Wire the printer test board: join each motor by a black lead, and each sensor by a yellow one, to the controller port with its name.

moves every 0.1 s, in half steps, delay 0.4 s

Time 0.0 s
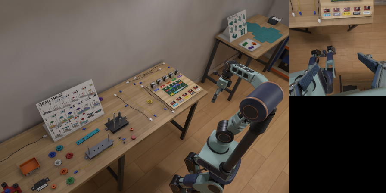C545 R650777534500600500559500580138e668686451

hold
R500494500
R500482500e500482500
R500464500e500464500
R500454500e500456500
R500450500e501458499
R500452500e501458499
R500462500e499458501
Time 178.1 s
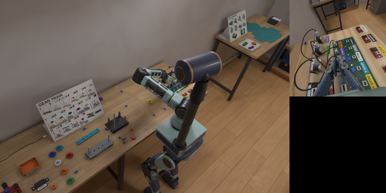C545 R588832632552570549567502426008e507742535

R496452496499500501500
R481446490493500507500
R461440481486500515500
R438440470479500521500e504438472
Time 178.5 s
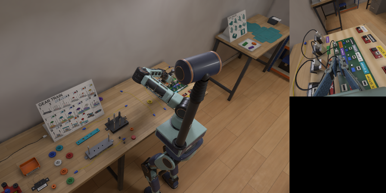C545 R588830632552571549567502426008e508740535

R419444460471500528500e510436475
R402454453467498535500e519436483
R391462447464498538500
R386474444462500539500
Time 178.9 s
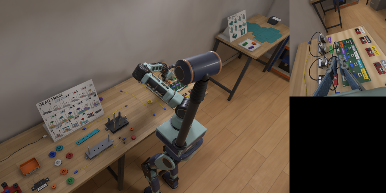C545 R582818629546578544567503426008e508731531

R383484444464500538500
R380496443464498538500e526474511
R380504443464498538500e522488518
R380514443465500536500e520496525
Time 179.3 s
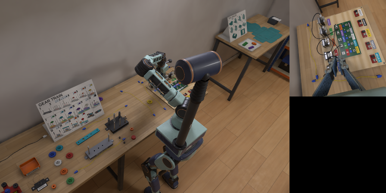C545 R561809619523594524567502426008e511717526

R383524444465500536500e518504529
R384532445465500536500e515516535
R387538448467500535500e511526539
R387544448467500535500e508536542
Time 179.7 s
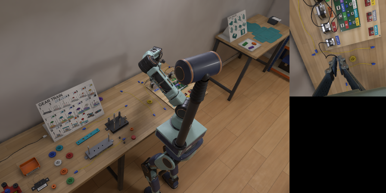C545 R536809607497600499567501426008e516710527

R388550450468500536500e507546544
R398552454470502535500e506554543
R406552458471502531500
R426552465477502526500
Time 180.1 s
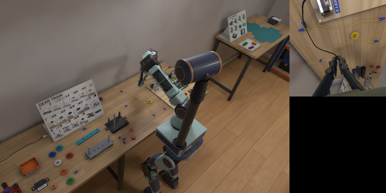C545 R511816596472593475567500426008e519713534

R446550476485502519500
R470546487491502511500
R486544494
R496536498
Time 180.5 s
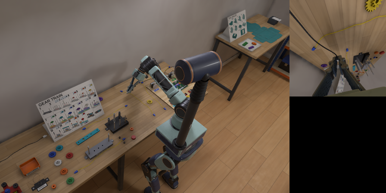C545 R490827587453577457567499426008e520724543

R500530500501500501500
R500520500
R500512500
R500504500
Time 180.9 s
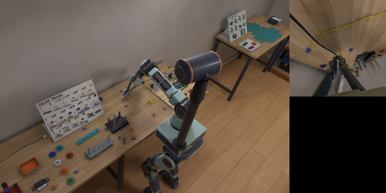C545 R484837585447571453566499425008e521733547

hold
hold
hold
hold
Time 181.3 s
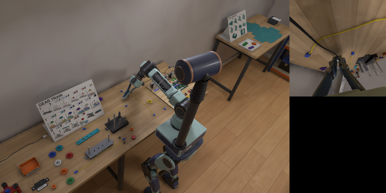C545 R484841585447570453567500425008e521736549

R500500500500500500524
hold
hold
hold
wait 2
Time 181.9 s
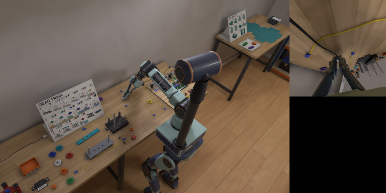C545 R485841585447571453567500425010e521736549

hold
hold
R507492507
R517476517e507492505
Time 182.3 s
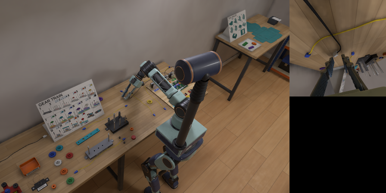C545 R485841585447571453567500425032e521736549

R527464524e510488505
R528462526
R528464526
R528464526
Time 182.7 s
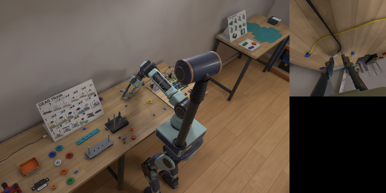C545 R485840585447571453567500425032e521736549

R523470520
R511486509
R501498501
hold
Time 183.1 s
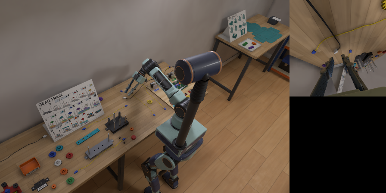C545 R491832590447571453566500425032e524733550

hold
R506502495500506500500
R515502490500512500500
R529502482500524500500
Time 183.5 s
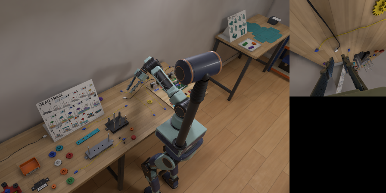C545 R494828593447571453566500425032e526732552

R543506473500536500500
R553510463500550500500e502444472
R555510459497558500500e502446469
R536510465497562500500e502450469
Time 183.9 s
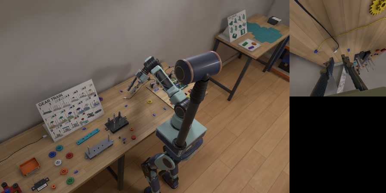C545 R496829591444570457561500421032e526729551

R510510475497560500500e495458467
R484508491499552499500
R467506502499542499500
R467502508497528500500
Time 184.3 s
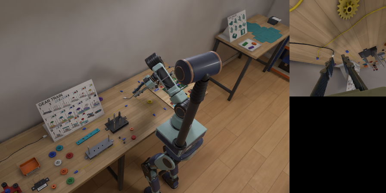C545 R507831584431570482526501404032e527718545

R475502508497518500500
R486500505
hold
hold
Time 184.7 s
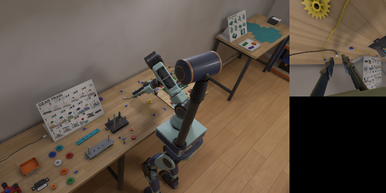C545 R503832582428569507490500400032e525710538

hold
hold
R493506504
R483514505501500501500
R470526505
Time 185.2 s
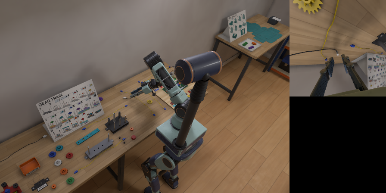C545 R500832583429569510485499401032e524709536

R461536508503502503500
R463538506e477538504
R470534503e480534502
R479526500e487526504
R486520499e493518504
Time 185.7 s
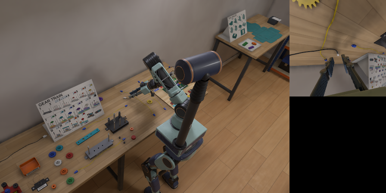C545 R497835584428569511485500401032e522712537

R492514500e494514502
R494508500
hold
R499502499499500501500
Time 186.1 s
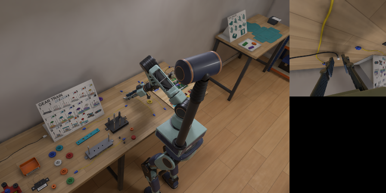C545 R490842585428568512484500401032e518719538

R500502500
R500502500500500500468
hold
hold
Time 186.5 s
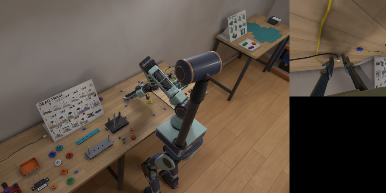C545 R489844585428568512484501401032e518721538

hold
hold
hold
hold
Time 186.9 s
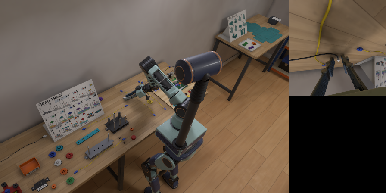C545 R489844585427568512484501401017e518721538

hold
hold
hold
R501494501
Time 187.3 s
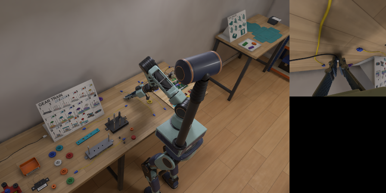C545 R489844585427568512484501401008e518721538

R503486503
R507470505501498499500
R511454506500494497500
R519436512499486493500e519452483
R530422519498478486500e524446479
R548420524500470479500e525450480
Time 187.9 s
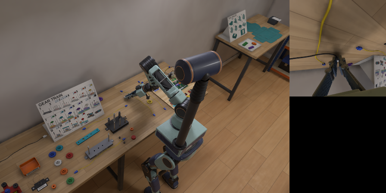C545 R490841586428568512485501401008e519718537

R568430528502466472500e521462487
R589444533503464465500e513478494
R604458536505466458500e504490496
R614472538508468455500e496500496
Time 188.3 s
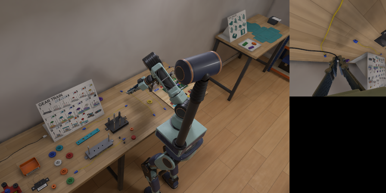C545 R495827588432573503496501400008e522710534

R618482539513470454500e489508494
R619490544516472451500e482514492
R620492548520474447500e474518489
R617494554524476446500e466524482
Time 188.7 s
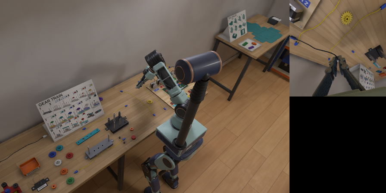C545 R515816595455589491522501402008e525704532

R616496555527476446500e460530479
R614498559532476445500e456538480
R613502563534476445500e453546480
R607506566536478447500e453558483
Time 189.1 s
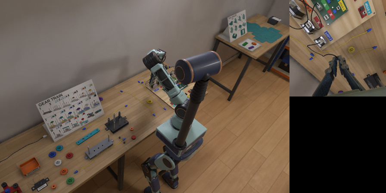C545 R541813604491600497541501409008e522706531

R601508565537480448500
R589514560535482455500
R571522549529486466500
R552532537520490477500
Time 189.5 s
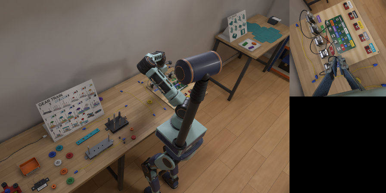C545 R568812619533592523558500418008e512716527

R534540523512494487500
R520546514507498493500
R514546509
R507540507
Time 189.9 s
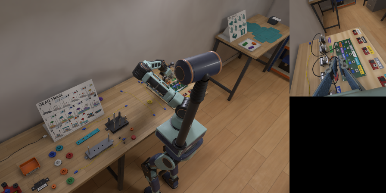C545 R583815630551573545566500425008e508727529

R507534505
R504522504
R503514503
hold
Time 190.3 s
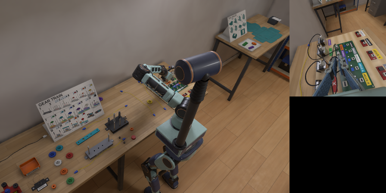C545 R587823632553570547567500426008e508733532

hold
hold
hold
hold
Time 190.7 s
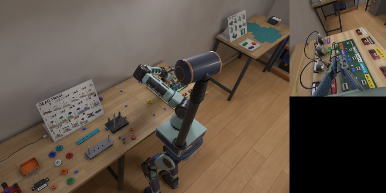C545 R588828633553570547567500426008e509735535

R500510497497500505500
R502518496497500511500
R501516499498500510500
R500510500
R499508501
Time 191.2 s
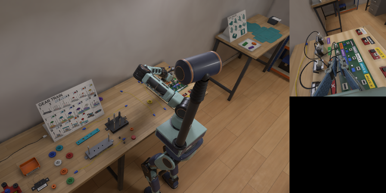C545 R587828633552571547567500426008e509735535

R500508500
R500508500
R500508500
R500512500
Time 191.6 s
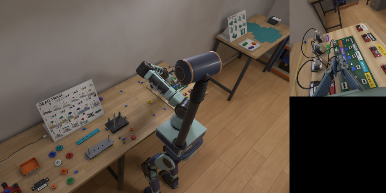C545 R588831632549574546567503426008e514730539

R500514500
R500516500
hold
hold
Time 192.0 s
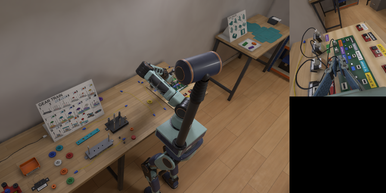C545 R588832632549574547567503426008e513731539

R501502501494500505500
R503492503493500507500
R503492503
R501496501499500501500
R499504501
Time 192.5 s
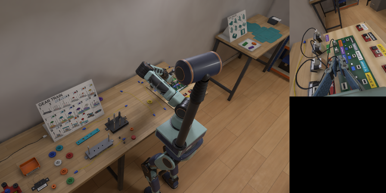C545 R588832632549574547567503426008e514731539

R500506500
R500508500
R500510500
R500512500
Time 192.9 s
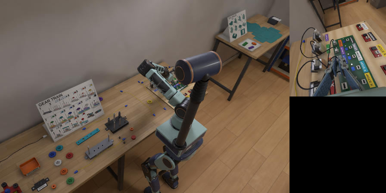C545 R588831633547577544567502425008e516729541

R499514501
hold
hold
hold
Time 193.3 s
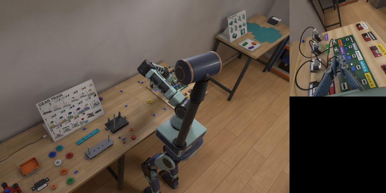C545 R589832632547576544567502425008e516729541

R497518500
R499524499
R499528499
R499528499
R499526499
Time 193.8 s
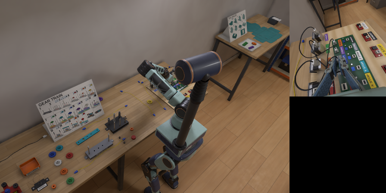C545 R589833633547576545566502425008e516730541

R499524499
R499516499
R500506500
R500500500e505492503
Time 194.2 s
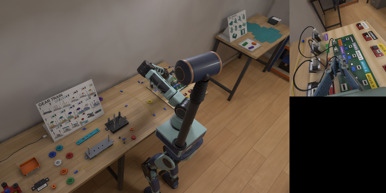C545 R589834633548575546567503425008e516731541

R500496500e504492502
Re503494500
hold
R499496499
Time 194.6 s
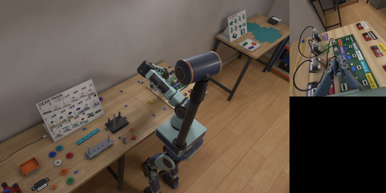C545 R589834633548576545567502425008e516730541

hold
R499498499
R499506499
R499518499
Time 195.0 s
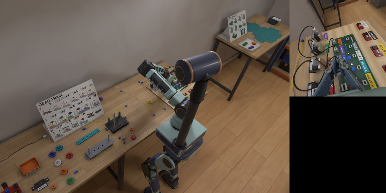C545 R589834633547577544567502425008e516730541

R499526499
R499534499
hold
hold
R500522500
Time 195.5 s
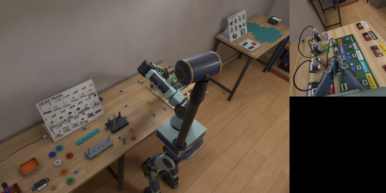C545 R589834633547575545567503426008e516731541

R500510500
R500504500
R500500500
hold
